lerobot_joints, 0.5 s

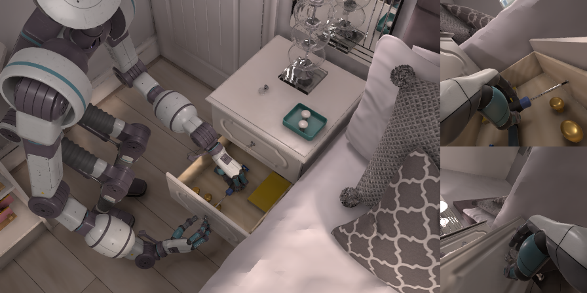R joints 20 11 -4 65 -20 61 97, 495 -171 360, 46 89 0, 82 -43 38, 46, tips 22 17 153, 34 83 155, 9 84 154. L joints 28 17 -29 103 1 -36 13, 589 22 374, 23 -11 -97, -88 39 -26, 25, tips 21 -33 153, 33 -77 154, 9 -80 154. Torso joints 269. Base. Camera 793 -896 2018, -15 55 -82, 97 23 -3
{"right_j1.pos": 19.7, "right_j2.pos": 11.3, "right_j3.pos": -3.6, "right_j4.pos": 65.4, "right_j5.pos": -20.0, "right_j6.pos": 61.3, "right_j7.pos": 96.5, "right_grip.pos": 38, "right_thumb_x.pos": 22.0, "right_thumb_y.pos": 17.4, "right_thumb_z.pos": 153.3, "right_index_x.pos": 33.8, "right_index_y.pos": 83.3, "right_index_z.pos": 154.7, "right_middle_x.pos": 9.3, "right_middle_y.pos": 83.5, "right_middle_z.pos": 154.5, "left_j1.pos": 28.5, "left_j2.pos": 17.2, "left_j3.pos": -29.3, "left_j4.pos": 103.1, "left_j5.pos": 1.2, "left_j6.pos": -36.2, "left_j7.pos": 12.7, "left_grip.pos": 21, "left_thumb_x.pos": 20.9, "left_thumb_y.pos": -33.5, "left_thumb_z.pos": 153.0, "left_index_x.pos": 32.8, "left_index_y.pos": -77.4, "left_index_z.pos": 154.2, "left_middle_x.pos": 9.0, "left_middle_y.pos": -79.9, "left_middle_z.pos": 154.0, "t1.pos": 269.1, "forward.pos": 0.0, "left.pos": 0.0, "turn_left.pos": 0.0}

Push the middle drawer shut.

{"right_j1.pos": 19.4, "right_j2.pos": 11.2, "right_j3.pos": -3.7, "right_j4.pos": 65.5, "right_j5.pos": -19.9, "right_j6.pos": 61.2, "right_j7.pos": 96.5, "right_grip.pos": 33, "right_thumb_x.pos": 21.7, "right_thumb_y.pos": 17.2, "right_thumb_z.pos": 153.2, "right_index_x.pos": 32.9, "right_index_y.pos": 79.1, "right_index_z.pos": 154.9, "right_middle_x.pos": 9.2, "right_middle_y.pos": 77.0, "right_middle_z.pos": 154.6, "left_j1.pos": 28.4, "left_j2.pos": 17.1, "left_j3.pos": -29.3, "left_j4.pos": 103.2, "left_j5.pos": 1.1, "left_j6.pos": -36.1, "left_j7.pos": 12.8, "left_grip.pos": 8, "left_thumb_x.pos": 26.1, "left_thumb_y.pos": -71.5, "left_thumb_z.pos": 138.0, "left_index_x.pos": 30.7, "left_index_y.pos": -60.4, "left_index_z.pos": 148.2, "left_middle_x.pos": 7.9, "left_middle_y.pos": -62.2, "left_middle_z.pos": 146.3, "t1.pos": 269.1, "forward.pos": 0.0, "left.pos": 0.0, "turn_left.pos": 0.0}
